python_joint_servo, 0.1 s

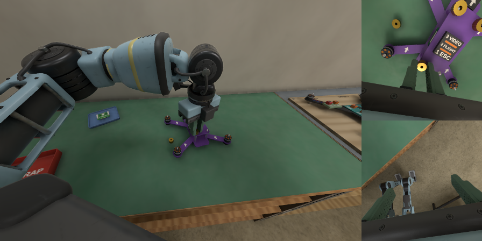R joints 27 122 30 122 129 -91 42, 365 -339 204, 0 0 -100, 0 -100 0, 110. L joints 134 23 -90 99 -79 92 -53, 491 66 78, -1 -1 -100, 78 -62 0, 17. Torso joints 323. Base. Head 19 44. Camera 218 27 378, 69 24 -69, 33 -95 0
right.servo_j([0.474, 2.126, 0.518, 2.124, 2.244, -1.582, 0.732])
right.gripper.move(0.110)
left.servo_j([2.335, 0.410, -1.576, 1.729, -1.372, 1.608, -0.917])
left.gripper.move(0.017)
torso.move(0.323)
base.move(0.000, 0.000, 0.000)
head.move(0.332, 0.760)

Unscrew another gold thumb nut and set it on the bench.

right.servo_j([0.479, 2.129, 0.523, 2.119, 2.250, -1.587, 0.731])
left.servo_j([2.379, 0.410, -1.624, 1.731, -1.341, 1.577, -0.419])
left.gripper.move(0.013)
torso.move(0.322)
